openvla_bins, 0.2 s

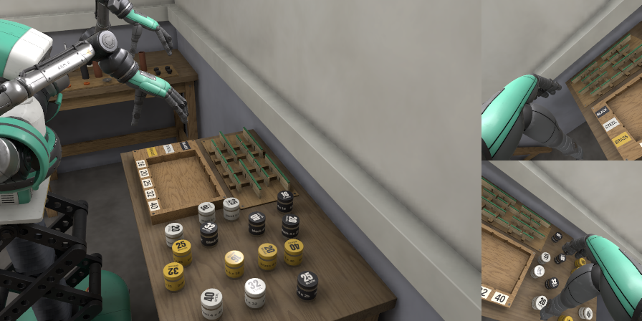R -203 -105 1015, 1 84 54, 96 -16 23, 96, tips 15 -12 123, 21 106 124, 4 106 125, -13 107 122, -28 104 102. L -284 -337 1287, 1 84 54, -96 16 -23, 96, tips 15 12 123, 21 -106 124, 4 -106 125, -13 -107 122, -28 -104 102. Base. Camera 1642, -1 -84 -54

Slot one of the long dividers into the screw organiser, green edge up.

128 128 128 128 128 128 255 128 128 128 128 128 128 128 128 128 128 128 128 128 128 128 128 128 128 128 128 128 255 128 128 128 128 128 128 128 128 128 128 128 128 128 128 128 134 111 140
